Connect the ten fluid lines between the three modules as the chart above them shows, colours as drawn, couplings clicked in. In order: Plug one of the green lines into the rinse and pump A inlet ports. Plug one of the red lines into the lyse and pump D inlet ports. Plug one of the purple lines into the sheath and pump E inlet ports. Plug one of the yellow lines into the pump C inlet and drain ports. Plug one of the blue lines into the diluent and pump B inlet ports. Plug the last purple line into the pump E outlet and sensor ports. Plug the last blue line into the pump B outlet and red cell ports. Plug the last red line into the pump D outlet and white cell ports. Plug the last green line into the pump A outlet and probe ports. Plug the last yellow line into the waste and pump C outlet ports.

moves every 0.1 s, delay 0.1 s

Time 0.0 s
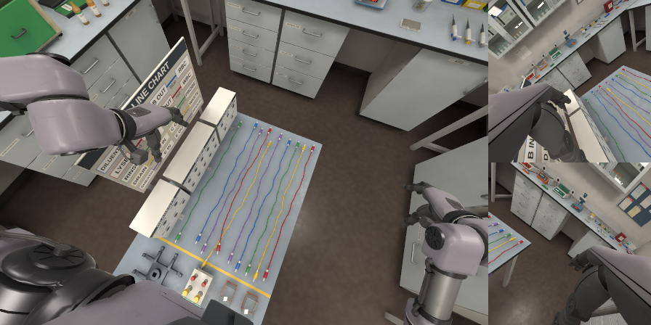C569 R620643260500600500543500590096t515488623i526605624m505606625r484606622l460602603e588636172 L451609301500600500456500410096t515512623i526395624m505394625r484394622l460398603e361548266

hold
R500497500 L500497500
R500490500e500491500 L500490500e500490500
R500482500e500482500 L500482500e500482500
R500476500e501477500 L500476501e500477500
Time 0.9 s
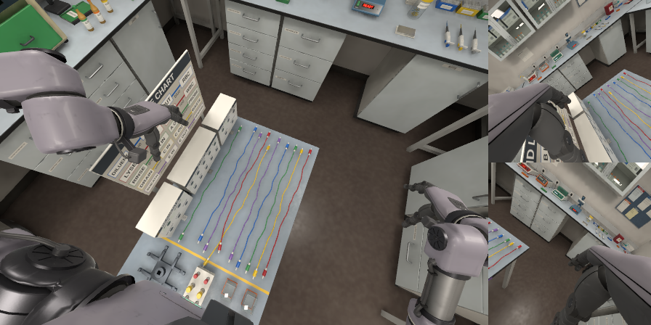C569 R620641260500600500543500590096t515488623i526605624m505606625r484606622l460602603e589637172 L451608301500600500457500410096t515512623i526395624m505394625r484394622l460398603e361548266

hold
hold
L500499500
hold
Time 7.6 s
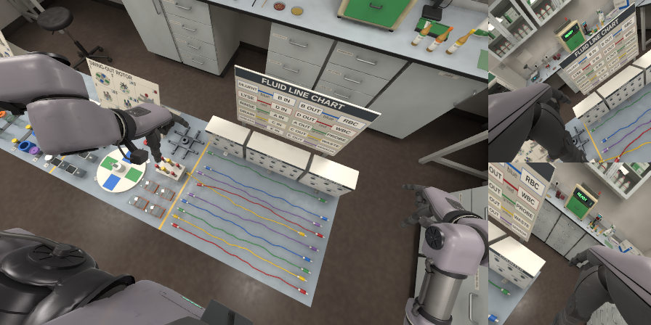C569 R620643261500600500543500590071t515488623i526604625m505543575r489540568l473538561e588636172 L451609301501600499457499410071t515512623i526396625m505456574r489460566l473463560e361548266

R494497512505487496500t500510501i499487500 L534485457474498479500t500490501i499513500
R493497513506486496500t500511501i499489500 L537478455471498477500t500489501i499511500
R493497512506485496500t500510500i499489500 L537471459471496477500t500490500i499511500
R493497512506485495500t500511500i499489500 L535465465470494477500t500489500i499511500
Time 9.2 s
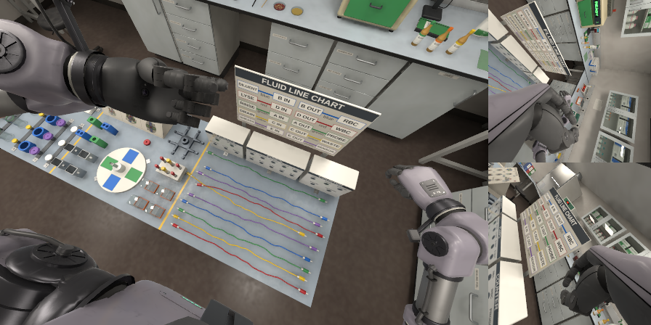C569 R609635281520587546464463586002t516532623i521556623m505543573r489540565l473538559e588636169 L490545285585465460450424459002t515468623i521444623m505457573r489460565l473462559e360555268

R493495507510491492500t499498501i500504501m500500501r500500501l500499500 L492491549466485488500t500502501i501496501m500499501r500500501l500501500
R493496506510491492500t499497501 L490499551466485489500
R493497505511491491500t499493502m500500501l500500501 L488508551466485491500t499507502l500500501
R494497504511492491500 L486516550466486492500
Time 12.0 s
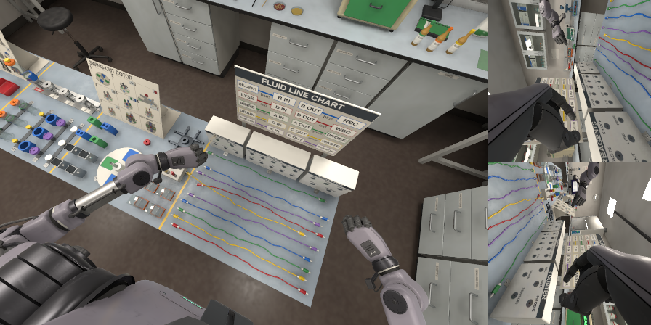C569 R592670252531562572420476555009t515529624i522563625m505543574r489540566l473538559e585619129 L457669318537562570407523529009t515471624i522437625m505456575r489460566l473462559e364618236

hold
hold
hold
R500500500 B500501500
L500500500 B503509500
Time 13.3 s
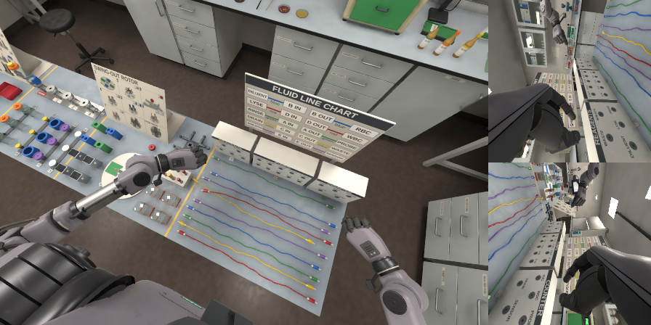C569 R592670252531563572420477555009t515529624i522563625m505543574r489540566l473538559e585619129 L457670317537563569407523529009t515471624i522437625m505456575r489460566l473462559e365619235

hold
R508518509500507500500t500498500i500503500 L499518512500492500500t500503500i500497500
R514537518500515500500t500494500i500506500 L497536524500485500500t500506500i501494500
R515546522500518500500t500493500i501507500 L498545528500482500500t500507500i501493500
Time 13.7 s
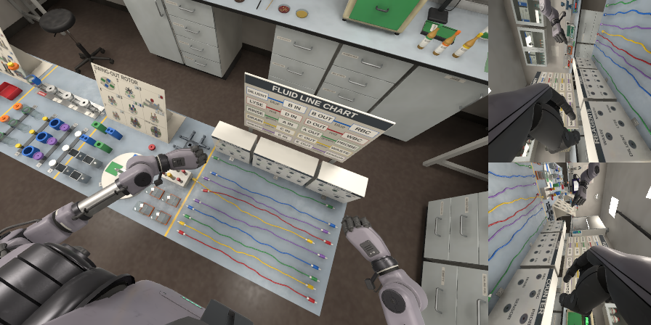C569 R595675254535563569423477560010t515528624i522564625m505543574r489540566l473538559e573632133 L456675321532563571405523522011t515472624i522435625m505456575r489460566l473462559e374631229

R516547523500519500500 L498545529500481500500
R517546523500519500500 L499546528500480500500t500502500
R514545521500518500500 L498544527500482500500
R511544519500513500500 L500543523500486500500
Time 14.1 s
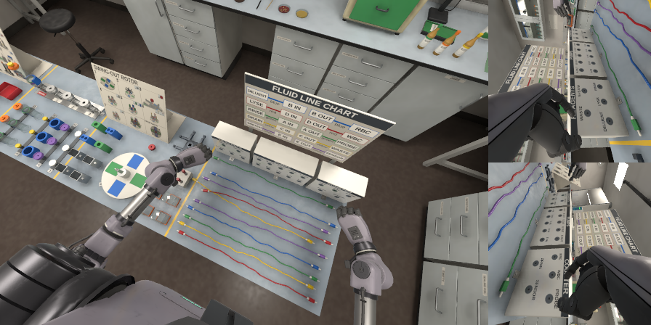C569 R602694263552562558442476578019t515522624i523570625m505543574r489540566l473538559e553649151 L455694333512563577403524496020t515478624i523429625m505456575r489460566l473462559e397647225

R508540515499507500500 L502540518500492501500
R507538511 L503539512500496501500
R505538509 L503538510
R504537508 L503538509
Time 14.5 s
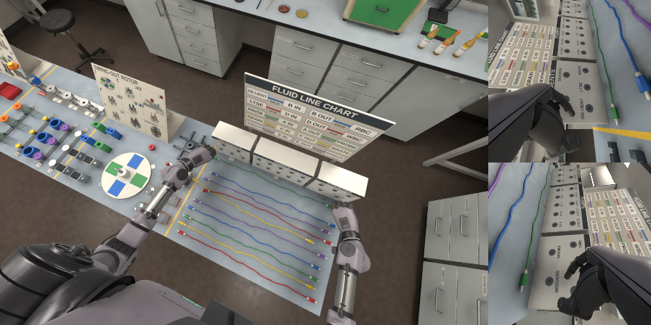C569 R606709268557563553449477583020t515522624i523571625m505543574r489540566l473538559e551652160 L455709339504563578404523486020t515478624i523429625m505456575r489460566l473462559e406650229

R504536508500500500500 L504536509
R503528506 L502529506
R502521503 L501521504
R500517500 L500517501
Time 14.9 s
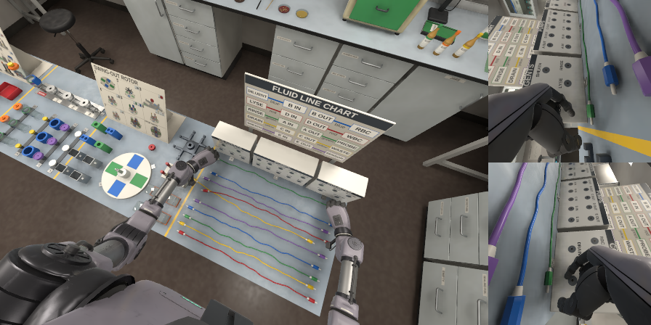C569 R607724272558562553450476583020t515522624i523571625m505543574r489540566l473538559e557652171 L457724343503562578404523485020t515478624i523429625m505456575r489460566l473462559e411651241

R500514500 L500514500
R499508496 L498509496
R497503493 L496503492
R496501490 L495501490
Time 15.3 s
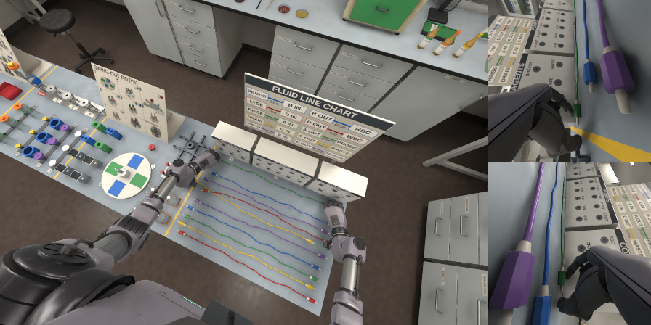C569 R607729271558562553450477583020t515522624i523571625m505543574r489540566l473538559e559652172 L456729342503562578404523485020t515478624i523429625m505456575r489460566l473462559e411650243

R496500491 L495501490
R496500490 L495501489500500500500
R496499490 L494500487
R497488492 L495491488
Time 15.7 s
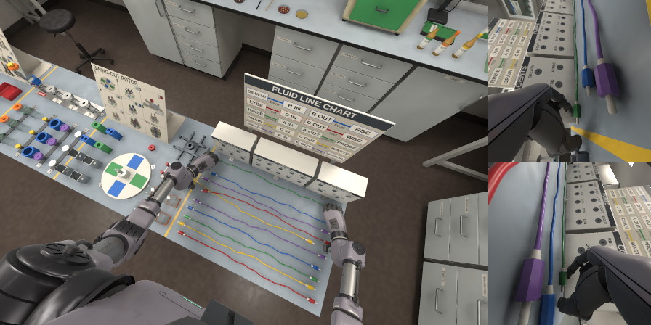C569 R605729268557563553449476583020t515522624i523571625m505543574r489540566l473538559e558652168 L455728340504562579404524486020t515478624i523429625m505456575r489460566l473462559e409650239

R499477495 L497481492
R500481500 L500480500
R500491503
hold
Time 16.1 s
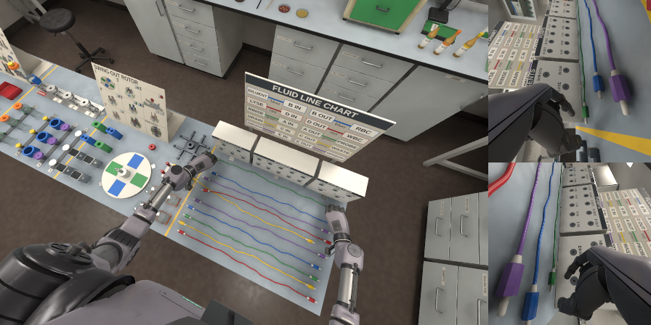C569 R605722266557563553449477583020t515522624i523571625m505543574r489540566l473538559e555652164 L454722337504563578404523486020t515478624i523429625m505456575r489460566l473462559e406650234

L500500500
R500500500
hold
hold
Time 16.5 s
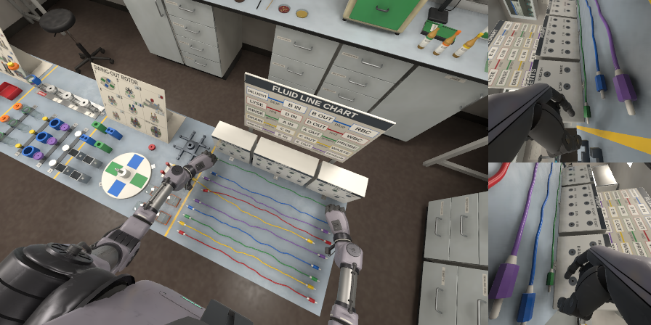C569 R605722266557563553449477583020t515522624i523571625m505543574r489540566l473538559e554652163 L454722337503562578404523486020t515478624i523429625m505456575r489460566l473462559e406650234

hold
R497499502504511499500t500503500i500498500 L503499499502491499500t500496500i500502500
R494498503507521498500t500505500i499496500 L505498498504483497500t500495500i500504500
R493499501505521499500 L505499496504483497500t500495500
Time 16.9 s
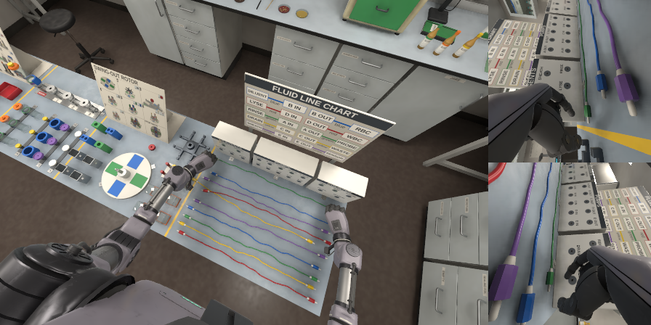C569 R605722267561561551454475585019t515523624i523570625m505543574r489540566l473538559e552652163 L454722337500562579405524481019t515477624i523430625m505456575r489460566l473462559e408651232

R495501500502517500500t500504500i499496500 L504499498503485499500t500496500i500503500
R497499502502514499500t500503500i500496500e475504510 L504499499502487499500i500503500
R497498502503513499500 L504498498502487498500t500501500i500499500
R496497504503517500500t500500501i500500501 L504498499502483498500t501496499i500504499m500500499r500500499
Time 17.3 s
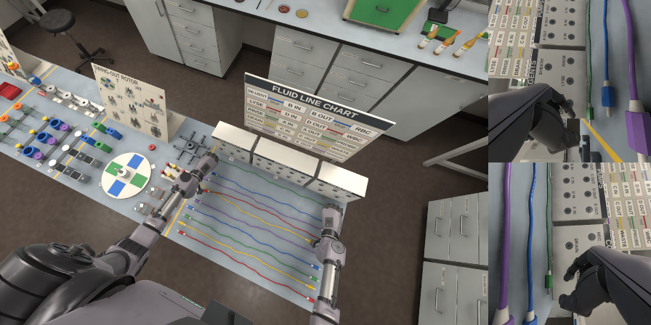C569 R603721267574558534480470593011t515528624i522565625m505543574r489540566l473538559e540654167 L455721336482558579413529459011t515471624i522434625m505456575r489460566l473462559e415653226

R496497504502522501500t500501500i500499500 L507498499501477498500t500499500i500501500r500499500
R495498505501525502500t501507498i500493498m500500498r500500499l500500499 L508498499499473499500i500501500r500499500
R494499505499527502500t500501500i500499500m500500501r500500501l500500501 L507498499498472499500t500495499i500504499m500500498r500500499l500500499
R495499505497527503500m500500501r500500501l500500501 L507498499497473500500t500501500i500498500m500501500r500501500
